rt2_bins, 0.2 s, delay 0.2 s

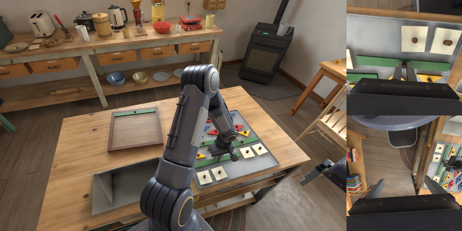R 377 2 398, 0 0 -100, 0 100 0, 110. L 418 345 31, 0 0 -100, -97 23 0, 12. Base. Head 62 46. Camera 11 71 803, 33 61 -72, 88 -47 0

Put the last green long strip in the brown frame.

0 128 128 128 128 128 128 0 129 146 148 128 128 126 237 128 128 128 128 128
